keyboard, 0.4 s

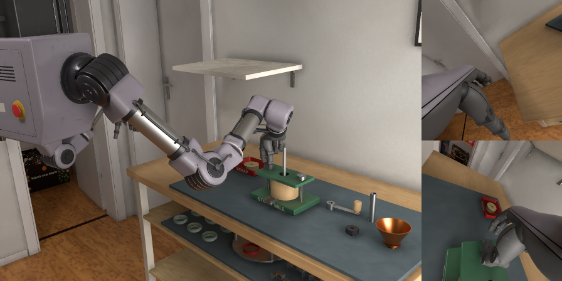R 168 514 1342, 0 100 0, -8 0 100, 51, tips 15 13 124, 23 79 125, 5 79 125, -11 40 66, -27 38 59. L -384 491 1715, 0 100 0, -57 0 -82, 96, tips 15 12 123, 26 -105 124, 5 -106 125, -16 -106 122, -40 -102 103. Base. Camera 641, -2 30 95, 100 5 0

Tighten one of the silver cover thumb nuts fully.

R> d1 s4 q5 x6 thumb -1 1 0 index 0 -3 1 middle 0 -2 0
